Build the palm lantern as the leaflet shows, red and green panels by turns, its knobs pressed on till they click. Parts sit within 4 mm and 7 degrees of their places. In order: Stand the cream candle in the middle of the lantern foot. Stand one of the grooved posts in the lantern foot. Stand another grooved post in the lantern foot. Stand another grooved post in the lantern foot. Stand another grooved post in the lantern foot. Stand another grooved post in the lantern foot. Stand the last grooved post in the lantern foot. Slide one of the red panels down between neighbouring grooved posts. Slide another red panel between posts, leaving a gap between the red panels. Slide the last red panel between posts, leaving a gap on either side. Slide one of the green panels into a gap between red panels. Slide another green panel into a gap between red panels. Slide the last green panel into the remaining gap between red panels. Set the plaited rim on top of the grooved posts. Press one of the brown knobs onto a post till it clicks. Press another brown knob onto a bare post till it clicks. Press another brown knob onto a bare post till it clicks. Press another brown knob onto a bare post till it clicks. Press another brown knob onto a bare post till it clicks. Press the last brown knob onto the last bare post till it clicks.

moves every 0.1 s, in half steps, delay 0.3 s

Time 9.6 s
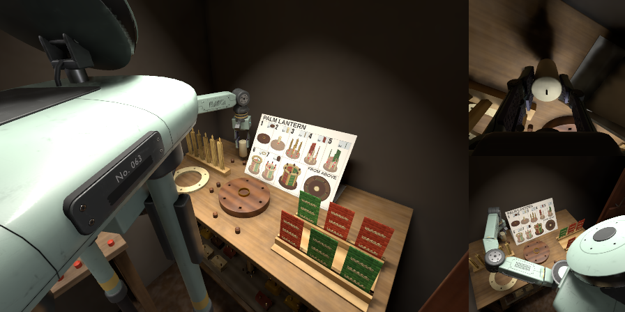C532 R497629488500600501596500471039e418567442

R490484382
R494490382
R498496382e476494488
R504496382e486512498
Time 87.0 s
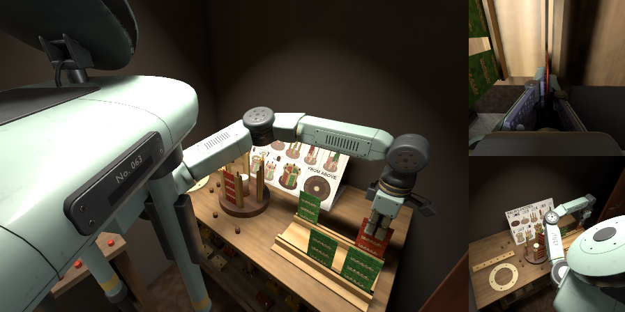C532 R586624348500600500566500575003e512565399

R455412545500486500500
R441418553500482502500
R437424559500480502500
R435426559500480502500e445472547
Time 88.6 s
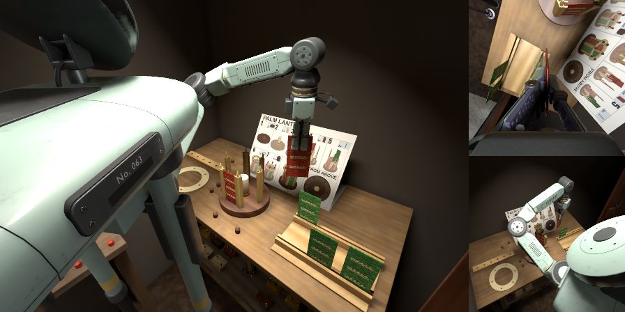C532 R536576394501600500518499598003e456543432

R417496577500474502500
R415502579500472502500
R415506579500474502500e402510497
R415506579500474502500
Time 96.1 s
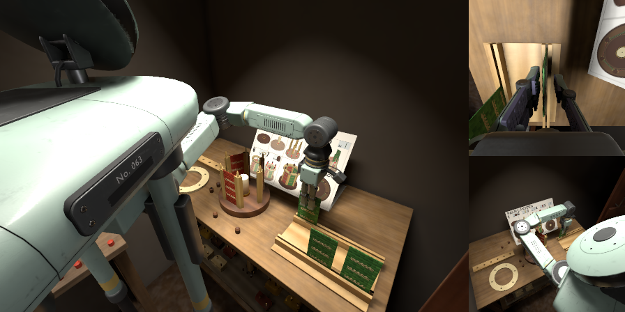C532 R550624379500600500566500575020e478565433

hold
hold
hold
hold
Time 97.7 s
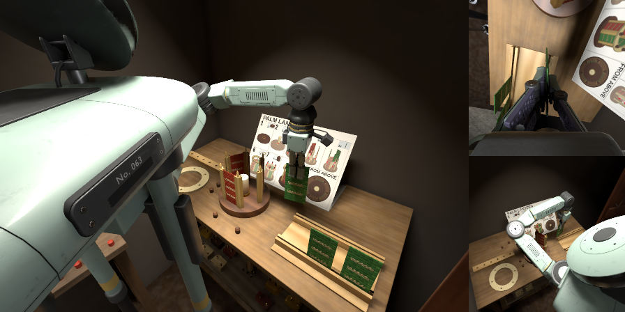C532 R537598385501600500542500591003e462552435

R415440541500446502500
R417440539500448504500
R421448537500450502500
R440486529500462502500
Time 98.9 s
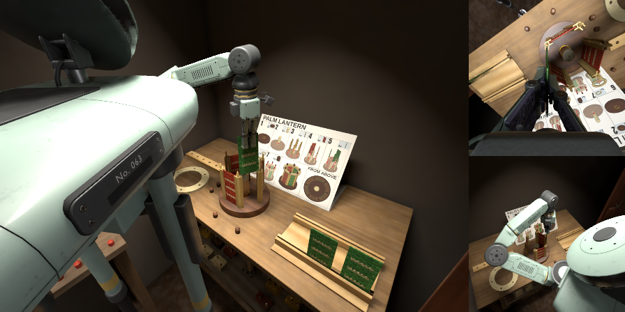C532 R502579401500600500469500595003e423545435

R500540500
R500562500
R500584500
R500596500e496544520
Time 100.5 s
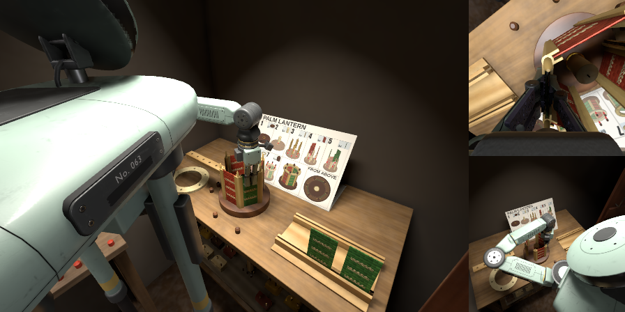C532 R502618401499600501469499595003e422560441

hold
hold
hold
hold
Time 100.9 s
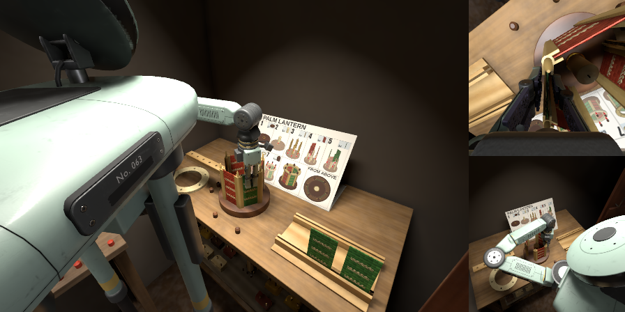C532 R502619401499600501469499595016e422560441

hold
R500468500500500500506
R500434500
R500406500
R504404496500502500500
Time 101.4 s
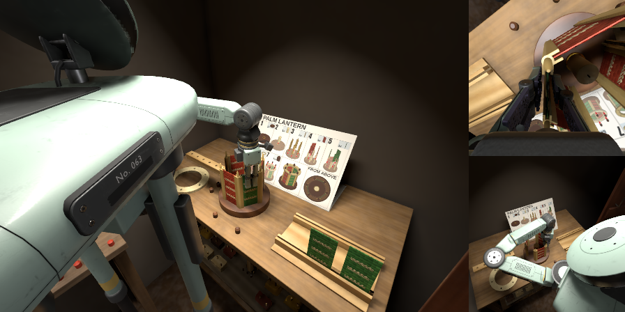C532 R503617401499600501469499595016e422559441

R524456472500512500500e542482497
R547516443500522502500
R565536423500530502500
R571522415500534500500e630520506
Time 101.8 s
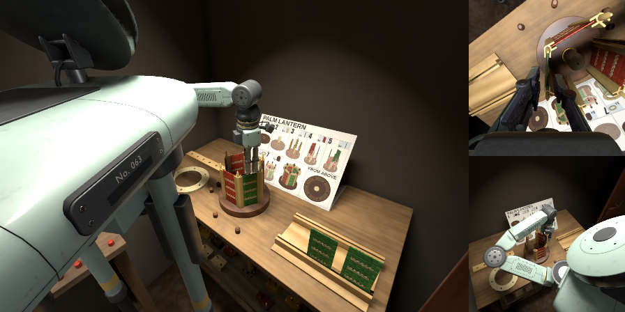C532 R503600401500600501470499595022e422553438

R575506411498536498500e638528498
R577504409498536500500
R575502413500534500500
R573502411500534498500
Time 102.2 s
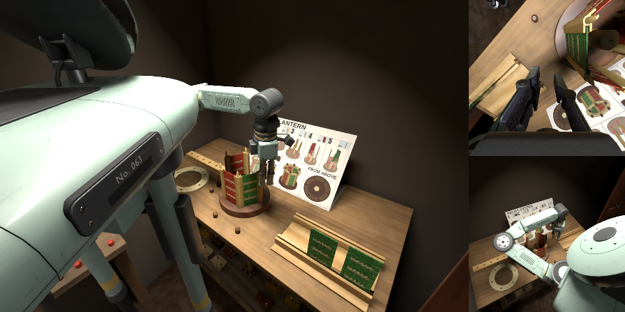C532 R516605385499600501491499600022e442553439

R573502411498534498500
R575502411498536498500
R577502411498536498500
R575502413500534498500
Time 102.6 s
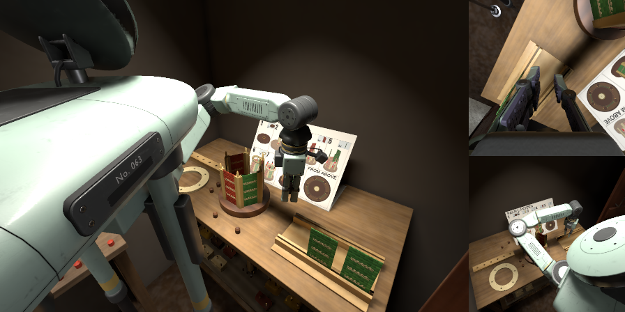C532 R534606364499600501519499598022e474554430

R575502413500534498500
R573502413498534498500
R575502411498536498500
R573504417498534498500
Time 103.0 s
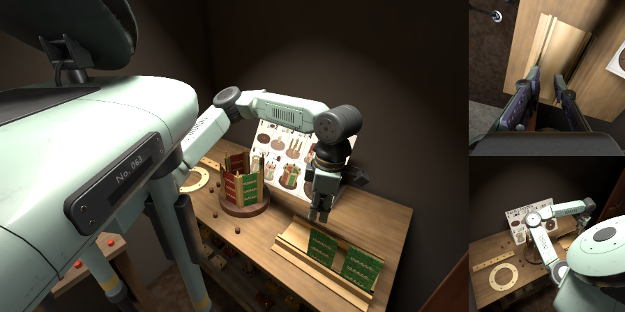C532 R547606348499600501540499592022e490554420

R561514429500528498500
R543524451500520498500
R522520478
R508508494
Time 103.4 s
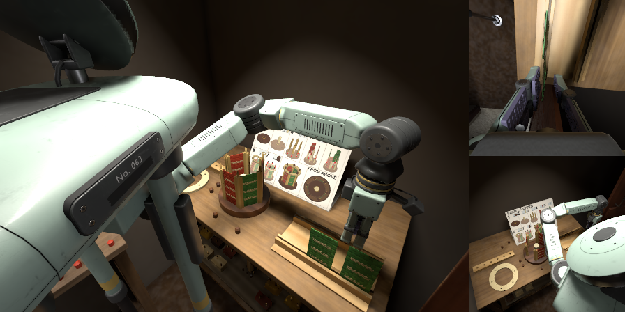C532 R563607328499600501563500578022e509558399

hold
hold
R500528500498502498500
R498556500e504534516
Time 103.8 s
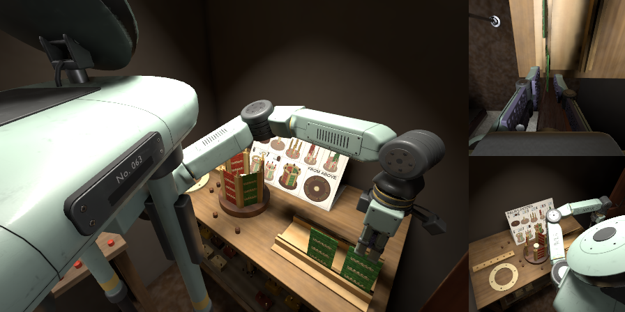C532 R566610325499600500566500575022e511559396

R498572500
R498564500
R500542498
hold
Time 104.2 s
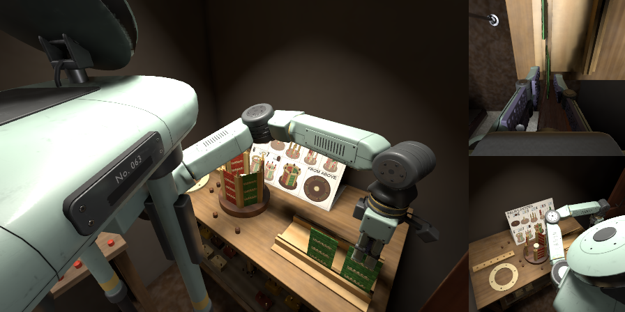C532 R566617325500600500567500574022e512562397

hold
hold
hold
R500500500500500498478
hold
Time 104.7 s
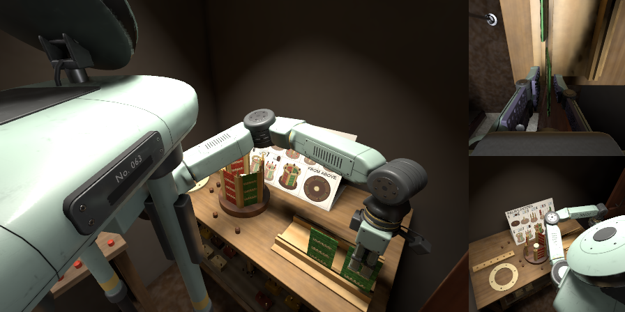C532 R566624325500600500567500574022e513567398

hold
hold
hold
hold
hold
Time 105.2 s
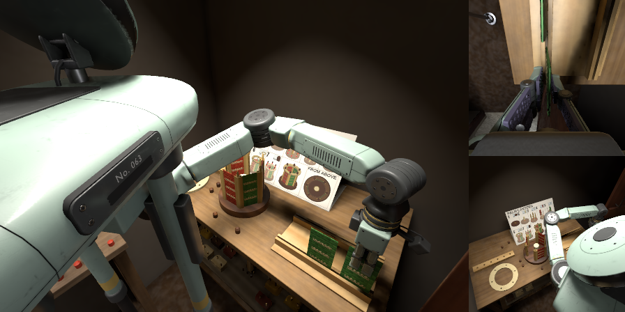C532 R566624325501600500567500574004e513567399

hold
hold
hold
R500470500
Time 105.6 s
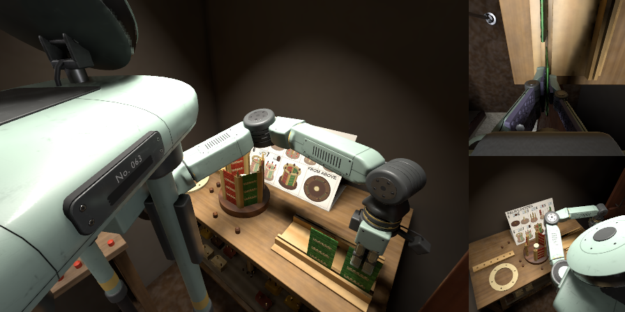C532 R566624325501600500567500574003e513567399

R498438502
R496414510
R494416526
R487450560
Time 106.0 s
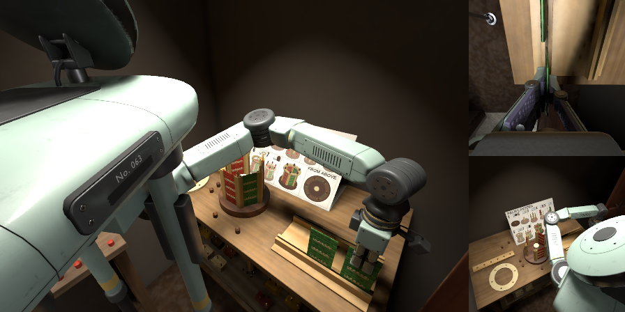C532 R566620325501600499567500574003e512564398

R479488590
R470500606
R464490605
R459474599500500502500
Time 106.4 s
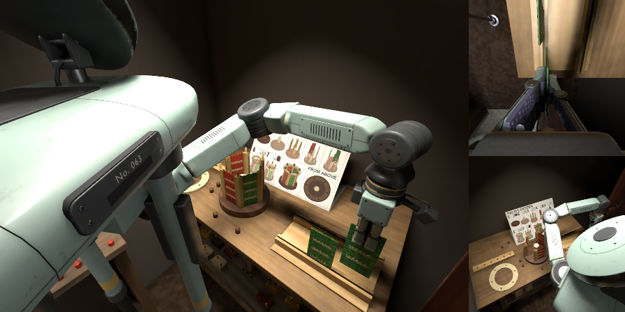C532 R564607333502600500567499574003e505559406

R457464597
R455458595
R453458593
R449456593e429498547
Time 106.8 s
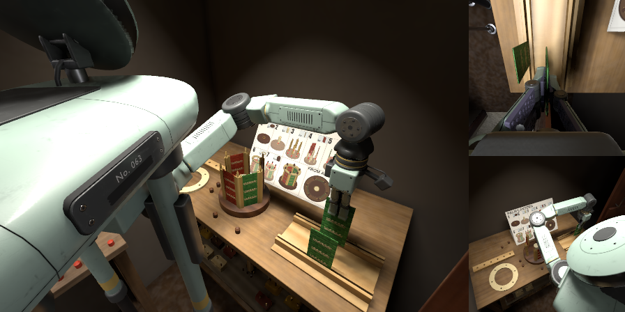C532 R557605352502600499567500574003e495558418

R447458589
R447460589
R445458589
R445458587
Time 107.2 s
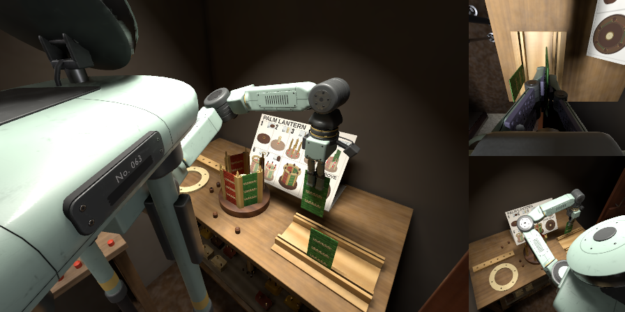C532 R548596372502600499567500574003e480557429

R447458587e420482519
R447458587e416472511
R445456591e418478509
R443458589
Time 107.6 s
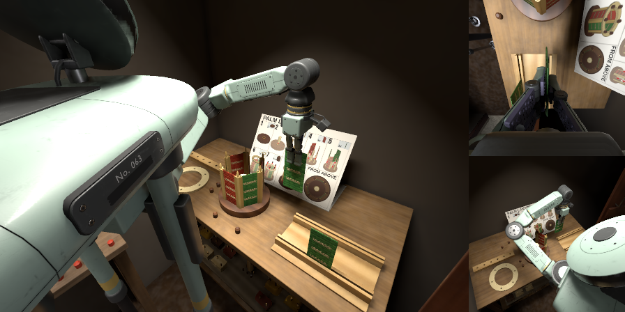C532 R535586392502600499567500574003e460556437

R445458589e428484501
R445456589e428472493
R445454585e436478491
R451466571
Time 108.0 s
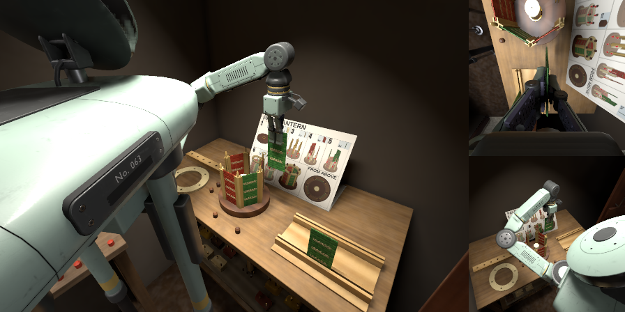C532 R524578410501600499567500574003e443552439

R459484561e456492495
R467508549e454488493
R477530534e462500497
R488548518
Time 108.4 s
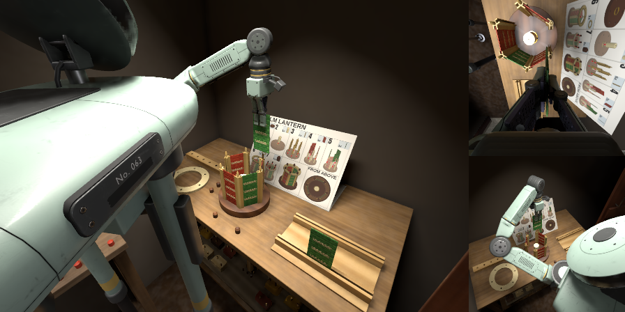C532 R513570427501600499567500574003e431550438

R496552506
R500536500
hold
hold
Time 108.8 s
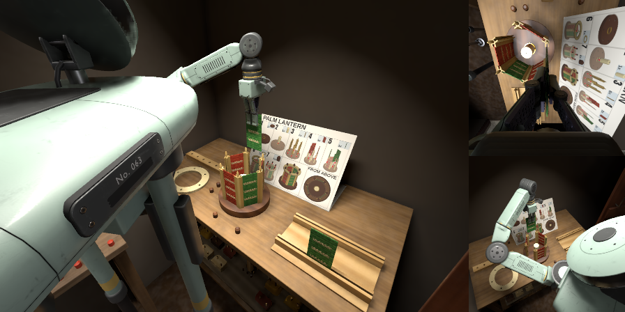C532 R509575433501600499567500574003e426550438

R500500500
R500502500
R500508498502500500500
R500514498
R500526500502500502500
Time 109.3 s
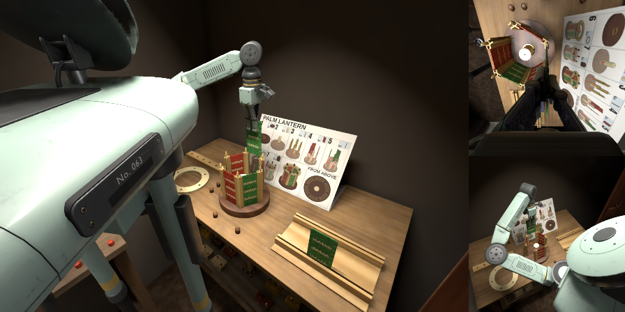C532 R509579433501600499567500574003e425553439

R500538500
R500564500500500500500
R500584500
R500600500
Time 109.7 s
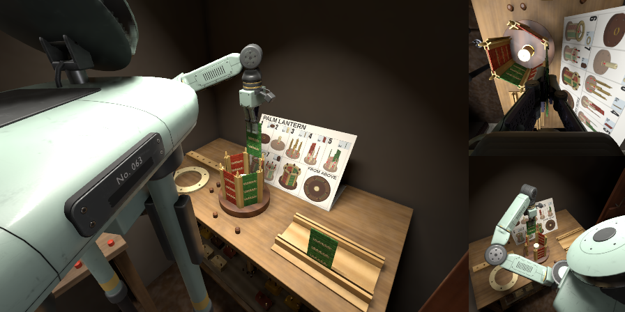C532 R509582433500600500567499575003e425554439

R500600500
R500592500
R500584500
R500566500
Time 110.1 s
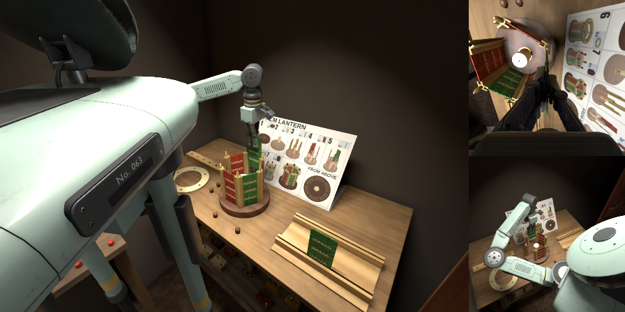C532 R509599433500600500567500575003e422561441

R500544500
R500522500
hold
hold
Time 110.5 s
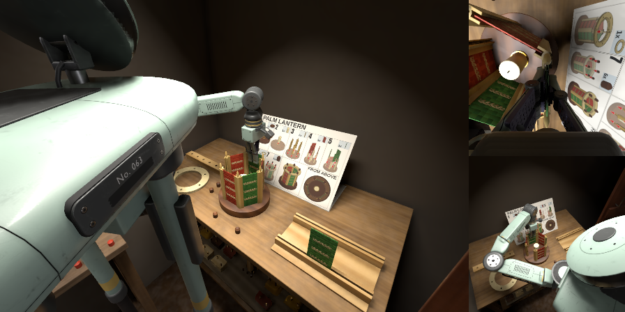C532 R509616433500600500567500574003e420570443

R500504500500500500510
hold
hold
hold
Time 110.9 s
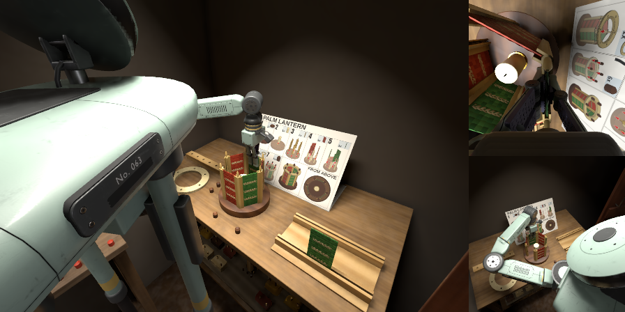C532 R509618433501600501567499574003e420571444

hold
hold
R500468500500500502506
R500436500
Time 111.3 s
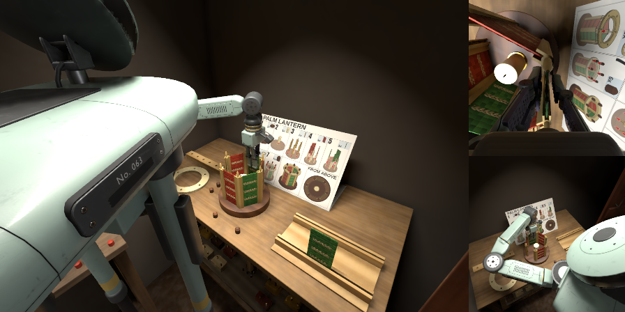C532 R509619433501600501567499574016e420571444

R502406496500504500500
R506402486500514500500
R519430452500548500500e532456492
R537466417500580500500e550466495
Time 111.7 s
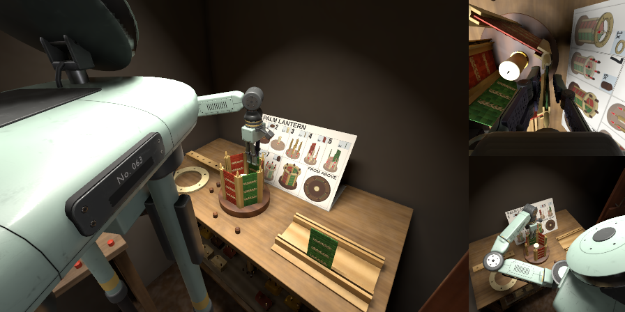C532 R509610432500600501567500574022e421565442

R544490395500600502500
R546500393500604502500
R544506393500606500500
R544510397500602500500e586500495
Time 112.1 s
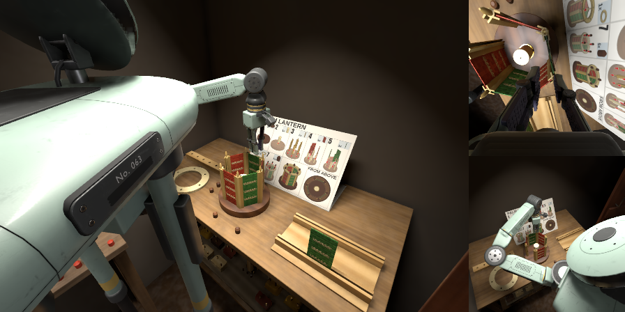C532 R514598421500600501590499543022e431559442

R544512395498602500500e584488487
R544512395498602502500e594496483
R544514395500604500500
R544514397500602500500
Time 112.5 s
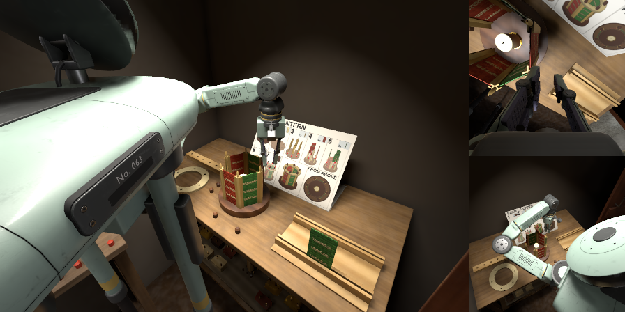C532 R522599402500600501598500479022e445560442

R544514395498602500500e599506464
R544514395498602500500e591494457
R544512397498602500500e593502451
R544512395498604500500
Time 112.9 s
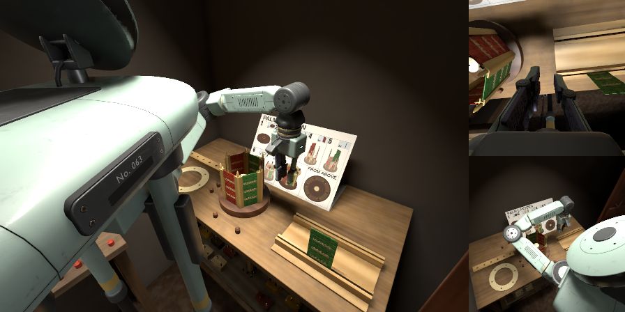C532 R531601380500600501558501419022e465561437

R544514395498602500500
R542516399498598498500
R535524419500580498500
R523530448500554498500
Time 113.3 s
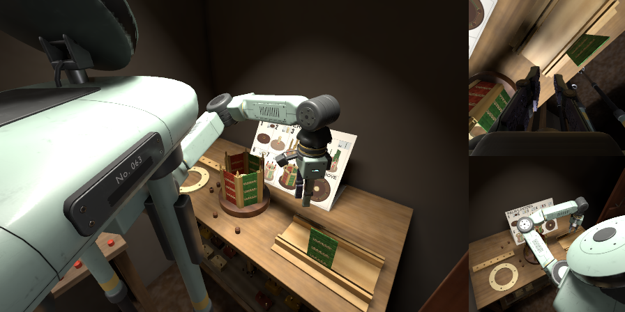C532 R540604359499600501489501401022e486562427

R512524474498528498500
hold
hold
hold
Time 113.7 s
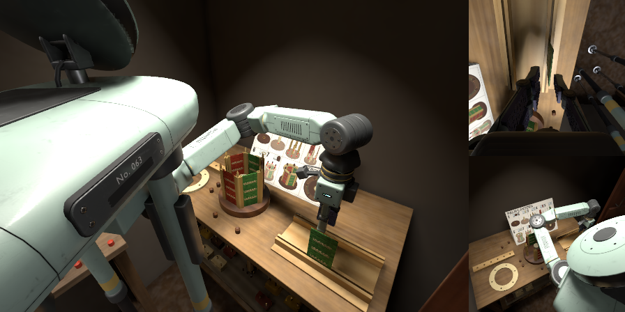C532 R547609342500600501437501423022e501567416

R502528502
R504556504
R502572504
R500564502
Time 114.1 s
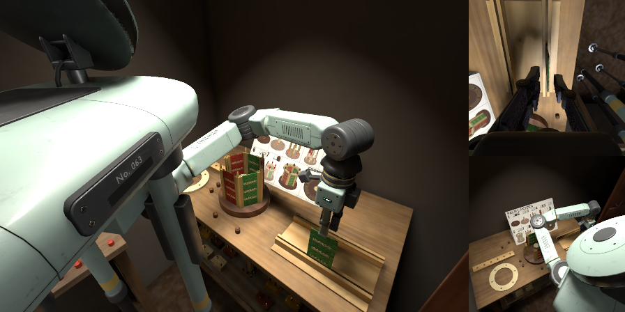C532 R548610341500600500434500425022e501569416

R498540500
hold
hold
hold
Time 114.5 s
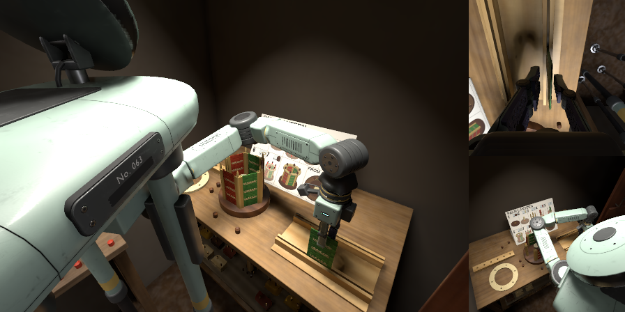C532 R548623341500600500434500425022e501575417

R500500500500500500478
hold
hold
hold
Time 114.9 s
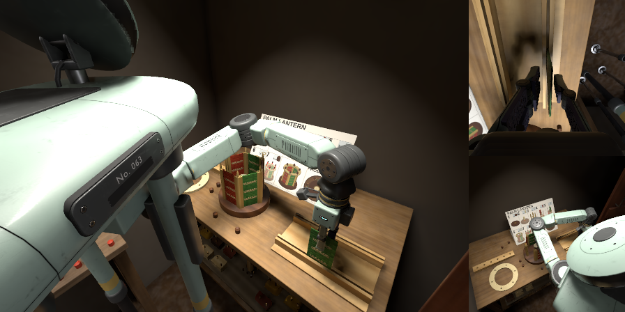C532 R548624341500600500434500425022e501576418

hold
hold
hold
hold
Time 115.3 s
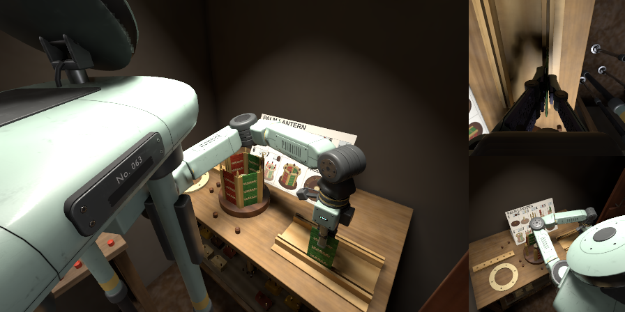C532 R548624341500600500434500425003e501576418

hold
hold
R500468500
R500436502
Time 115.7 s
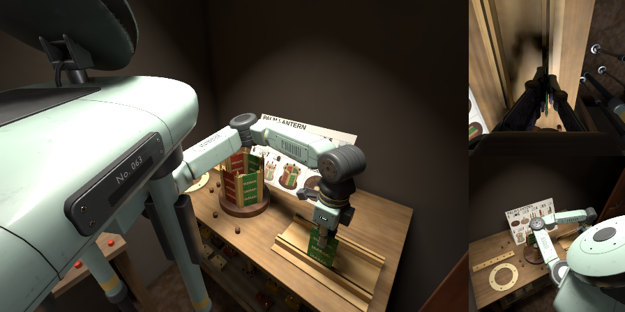C532 R548624341500600500434500425003e501576418

R490412512502490500500
R476410528502480500500
R457420551500462500500
R441438569500450502500
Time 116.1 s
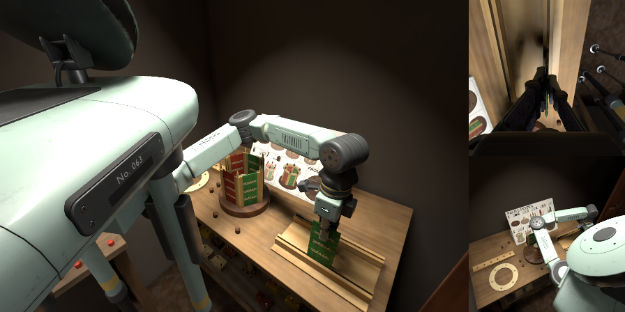C532 R548616341501600500434500425003e501573417

R431450579500442502500
R431454579500442502500
R431452581500440502500
R431454581500440502500
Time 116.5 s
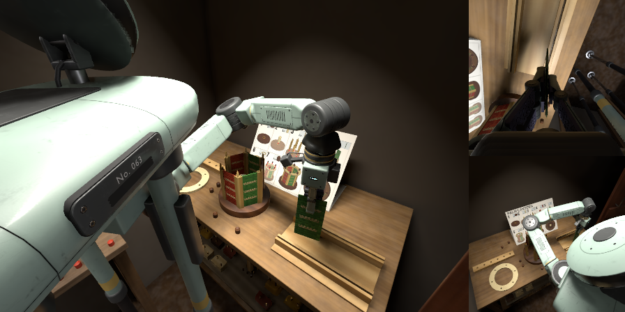C532 R537599355501600500463501407003e487562426

R431452581500440502500
R431454581500440502500
R431452581500440502500
R431454581500442502500
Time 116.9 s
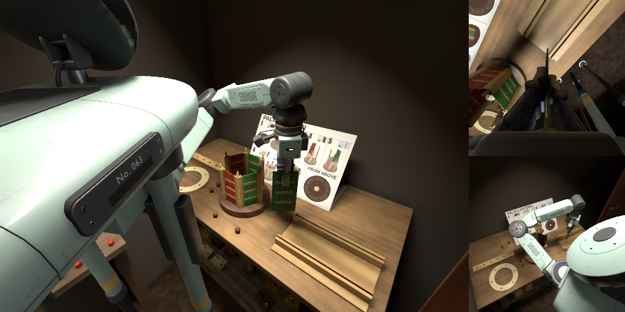C532 R524591369501600500499500400003e471558434

R433454579500442502500
R433454581500440502500e390478498
R431458583500438502500
R427468583500438502500
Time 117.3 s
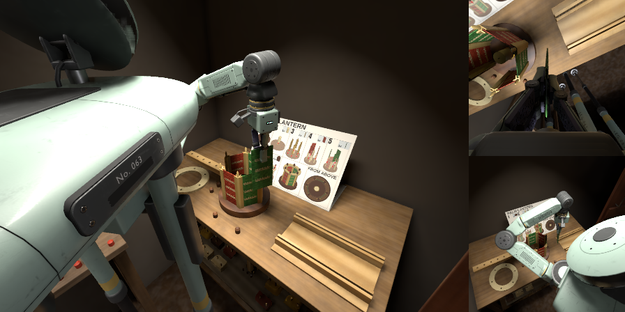C532 R508580388501600500545500411003e443553439

R427484585500438502500e380486474
R425494589500434502500e371480460
R425502589502434500500e381490458
R429510583502440500500e405506465
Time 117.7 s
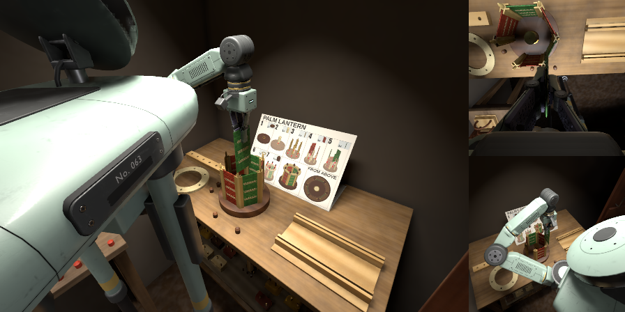C532 R496573402500600500575500434003e425552438

R449528563502454502500
R471542534500474502500
R490532512
R498512504500498500500
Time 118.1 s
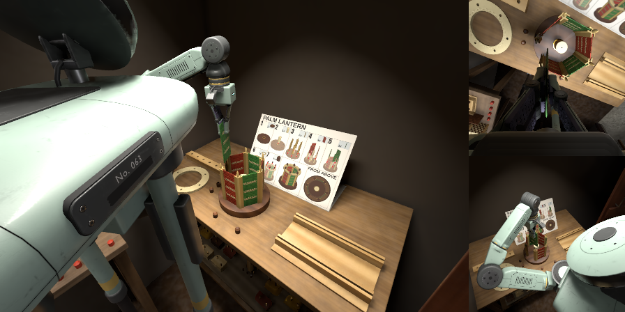C532 R481574420500600500596500473003e401550431

R500502500
hold
hold
R500506500502500500500
R500514500502502502500
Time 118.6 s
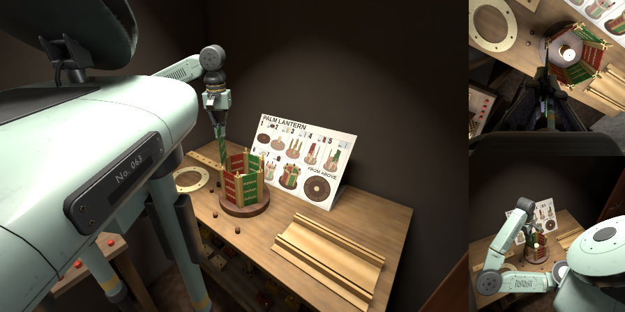C532 R479580423500600500598500480003e396553430

R500528500
R500540500
R500562498e480510492
R500582500e472502484
